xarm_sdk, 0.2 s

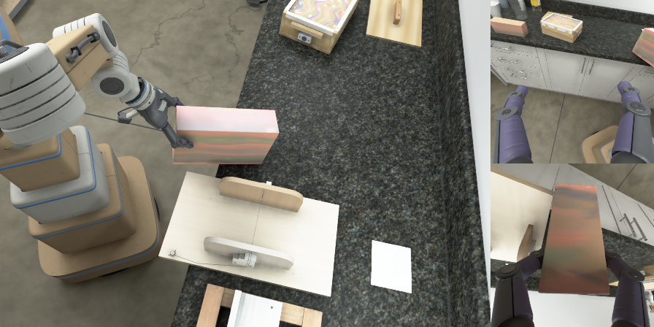R 450 -251 146, 49 -9 -87, 18 98 0, 60, tips 0 -37 146, 0 40 147. L 338 382 281, 78 -37 -50, -36 -93 12, 126, tips 0 75 146, 0 -74 147. Camera 403 -701 831, 19 42 -88, 95 -31 6
right.set_servo_cartesian([449.9, -251.4, 146.5, 179.9, 30.1, 169.5])
right.set_gripper_position(403)
right.move_thumb(0.0, -36.5, 145.7)
right.move_index(0.0, 39.8, 146.8)
left.set_servo_cartesian([337.6, 382.2, 281.2, 166.5, -59.1, -9.5])
left.set_gripper_position(850)
left.move_thumb(0.0, 74.6, 146.0)
left.move_index(0.0, -74.1, 146.5)

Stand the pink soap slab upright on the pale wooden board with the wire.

right.set_servo_cartesian([430.6, -272.0, 154.9, 180.0, 28.7, 176.5])
right.set_gripper_position(302)
right.move_thumb(0.0, -6.9, 136.8)
right.move_index(0.0, -5.2, 131.4)
left.set_servo_cartesian([336.4, 382.3, 281.6, 166.6, -59.2, -9.6])
